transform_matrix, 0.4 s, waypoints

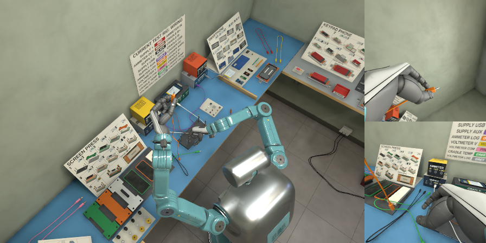R 555 13 140, -10 57 -82, 99 17 0, 11, tips 15 29 124, 16 65 126, 7 44 75. L 518 173 739, 16 -92 35, -99 -17 0, 0, tips 16 -36 125, 16 -57 125, 7 -45 62. Base. Camera 65 501 1474, 41 -34 -85, -65 -76 -1
right matrix: -0.136 0.985 -0.102 0.555 0.804 0.170 0.570 0.013 0.579 -0.005 -0.816 0.140; gripper: 0.011; thumb: 0.015 0.029 0.124; index: 0.016 0.065 0.126; middle: 0.007 0.044 0.075
left matrix: -0.062 -0.985 0.161 0.518 0.340 -0.172 -0.924 0.173 0.938 -0.003 0.346 0.739; gripper: 0.000; thumb: 0.016 -0.036 0.125; index: 0.016 -0.057 0.125; middle: 0.007 -0.045 0.062
base: 0.000 0.000 0.000

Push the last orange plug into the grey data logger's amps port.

right matrix: -0.136 0.985 -0.102 0.555 0.804 0.170 0.569 0.012 0.578 -0.004 -0.816 0.141; index: 0.015 0.065 0.126
left thumb: 0.017 -0.044 0.122; index: 0.017 -0.048 0.123
